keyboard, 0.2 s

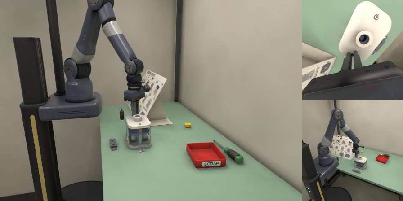R -76 333 972, 0 100 0, -50 0 -87, 10. Base. Camera 1276, 0 27 96, 100 0 0

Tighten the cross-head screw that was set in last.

> w1 e24 x10
